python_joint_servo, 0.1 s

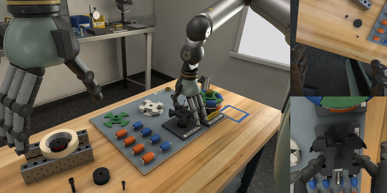R joints 119 41 -123 130 -66 7 8, 415 -194 91, 1 1 -100, -97 26 -1, 50, tips 0 -35 144, 23 86 142, 0 33 146, -23 86 142. L joints -14 143 35 117 -69 49 -120, 430 279 338, 0 0 -100, 0 -100 0, 126, tips 0 76 145, 23 -74 147, 0 -74 147, -23 -74 147. Torso joints 676. Base. Camera 168 413 513, 51 -71 -49, -81 -58 0
right.servo_j([2.069, 0.724, -2.151, 2.260, -1.149, 0.123, 0.145])
right.gripper.move(0.050)
right.move_thumb(0.000, -0.035, 0.144)
right.move_index(0.023, 0.086, 0.142)
right.move_middle(0.000, 0.033, 0.146)
right.move_ring(-0.023, 0.086, 0.142)
left.servo_j([-0.239, 2.494, 0.609, 2.049, -1.209, 0.851, -2.086])
left.gripper.move(0.126)
left.move_thumb(0.000, 0.076, 0.145)
left.move_index(0.023, -0.074, 0.147)
left.move_middle(0.000, -0.074, 0.147)
left.move_ring(-0.023, -0.074, 0.147)
torso.move(0.676)
base.move(0.000, 0.000, 0.000)

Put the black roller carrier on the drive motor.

right.servo_j([2.062, 0.723, -2.154, 2.258, -1.146, 0.116, 0.144])
right.gripper.move(0.049)
right.move_thumb(0.000, -0.036, 0.144)
right.move_middle(0.000, 0.034, 0.146)
left.servo_j([-0.240, 2.495, 0.609, 2.049, -1.209, 0.851, -2.086])
base.move(0.000, 0.000, 0.001)
